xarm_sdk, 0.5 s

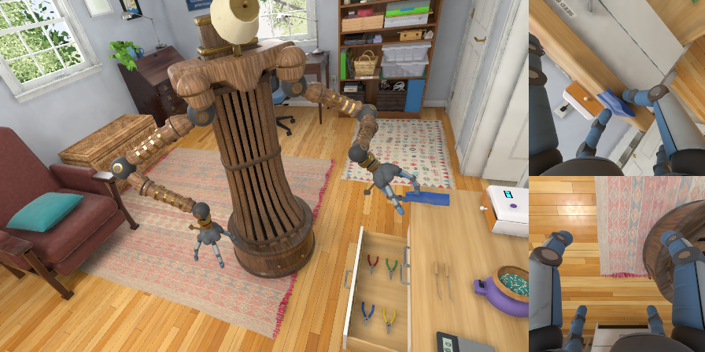R 291 -399 517, 0 0 -100, 0 100 0, 195, tips 0 -110 179, 109 0 179, 0 109 179, -109 0 179. L 693 438 784, 70 44 -57, -41 -41 -82, 37, tips 0 28 178, 146 0 158, 0 -28 179, -144 0 159. Camera 1330 -375 1632, -78 23 -58, 39 91 -16
right.set_servo_cartesian([290.5, -399.3, 516.8, -179.9, -0.1, 180.0])
right.set_gripper_position(850)
right.move_thumb(0.0, -109.6, 178.9)
right.move_index(109.4, 0.0, 179.0)
right.move_middle(0.0, 109.4, 179.0)
right.move_ring(-109.4, 0.0, 179.0)
left.set_servo_cartesian([693.2, 437.6, 784.4, -124.8, -6.3, -53.7])
left.set_gripper_position(160)
left.move_thumb(0.0, 28.1, 178.5)
left.move_index(145.8, 0.0, 157.5)
left.move_middle(-0.5, -28.2, 179.1)
left.move_ring(-144.0, 0.0, 159.5)

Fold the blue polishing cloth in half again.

right.set_servo_cartesian([290.3, -399.2, 517.0, -180.0, -0.1, 180.0])
left.set_servo_cartesian([689.8, 433.3, 788.4, -124.1, -6.2, -53.8])
left.set_gripper_position(79)
left.move_thumb(0.0, 19.3, 178.8)
left.move_index(145.5, 0.0, 157.6)
left.move_middle(-0.5, -17.4, 179.2)
left.move_ring(-146.4, 0.0, 157.9)
